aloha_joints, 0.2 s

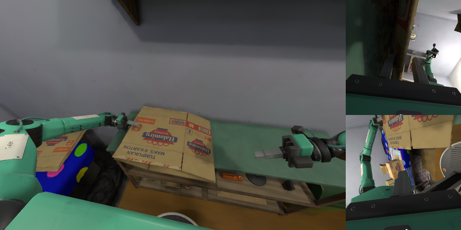R joints 106 91 -111 132 -39 53 21, 381 -242 1081, 1 87 -50, -1 -50 -87, 0. L joints 70 57 -106 68 1 75 -33, 592 327 885, -1 -99 -16, 0 -16 99, 38. Torso joints 653. Base. Camera 137 14 1450, 73 12 -68, 17 -99 0
[1.223, 0.996, -1.848, 1.186, 0.009, 1.318, -0.579, 0.34, 1.849, 1.583, -1.934, 2.298, -0.679, 0.923, 0.363, 0.00, 0.653, 0.000, 0.000, 0.000]

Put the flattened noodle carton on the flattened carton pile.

[1.225, 0.997, -1.848, 1.188, 0.009, 1.317, -0.577, 0.22, 1.849, 1.584, -1.934, 2.298, -0.679, 0.922, 0.363, 0.00, 0.653, 0.000, 0.000, 0.000]
